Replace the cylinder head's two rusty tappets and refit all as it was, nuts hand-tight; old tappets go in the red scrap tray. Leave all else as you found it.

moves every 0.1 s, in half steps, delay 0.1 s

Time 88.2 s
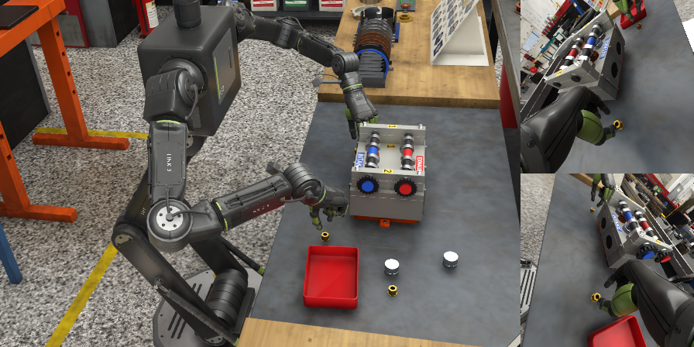C535 R520737542498600505570498571014t515527624i515568626m507544567r490540559l478541553e440695489 L553738636501600498468502595015t515474624i515432625m507457574r490460566l479461560e505690723

R553390525497460497500r500500503l500500503 L521390474502540501500
R573406533497454497500m500499504r500500502l500500503 L531398459503546499500
R594432541497454497500m500500502r500500502 L545418440503546499500
R607456546497460497500m500500502r500500502 L554442427502540501500
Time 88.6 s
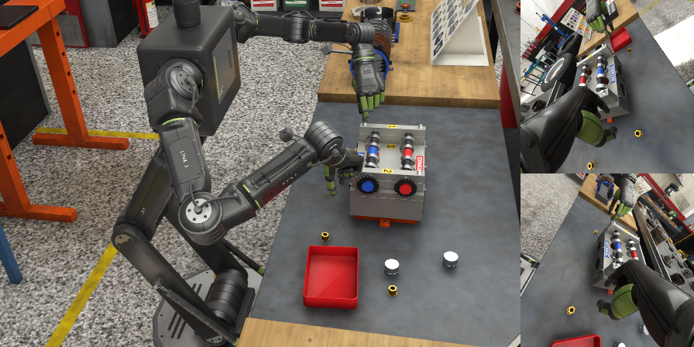C535 R533715548499600503546498589018t515524624i515570626m506543573r490540564l478539558e467695496 L558716630501600499499501600018t515476624i515430625m507457574r490460566l479461560e520687709

R606476548497468497500r500500502l501500501 L557468421502532501500
R598490545497478497500 L553488424500522500500
R572506535499486497500 L537506444501512498500
R541520520499494497500 L521520469501506498500
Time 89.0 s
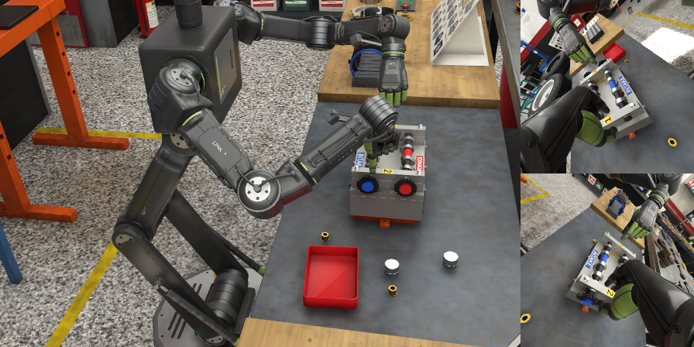C535 R556712558500600501525499597018t515524624i515570626m506543574r490540566l479539559e489691510 L571710613499600500520500598018t515476624i515430625m507457574r490460566l479461560e532684689

R516518508499498497500 L506516490
L499506497
hold
hold
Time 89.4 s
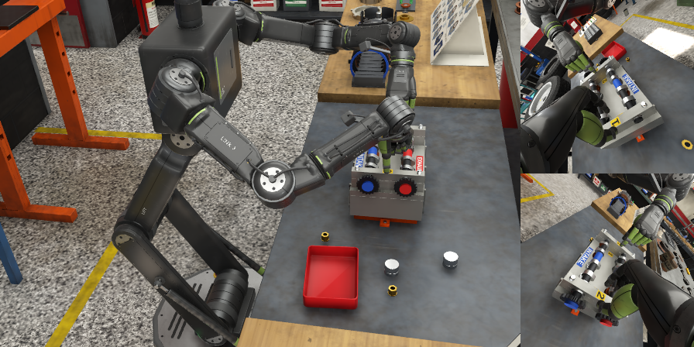C535 R559715559500600501523499597018t515524624i515570626m506543574r490540566l479539559e491691512 L572713611500600500522500598018t515476624i515430625m507457574r490460566l479461560e532685687

hold
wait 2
R499498502 L497500503
hold
L499498502500502500500
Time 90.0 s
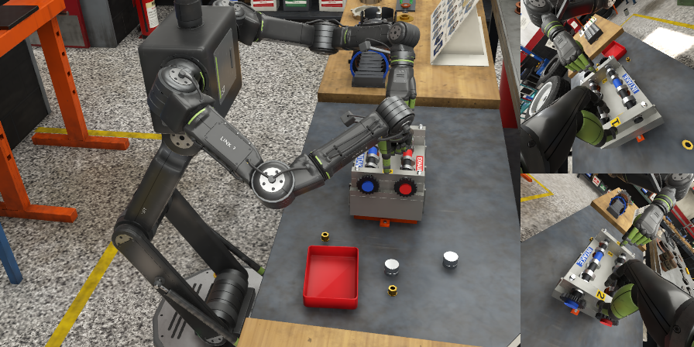C535 R560715559500600501523499597018t515524624i515570626m506543574r490540566l479539559e491691512 L572713611500600500522500598018t515476624i515430625m507457574r490460566l479461560e532685687

hold
hold
R501512498 L496514499
R503526499500498500500t500504501i500494500 L496528499t500496500i500504500
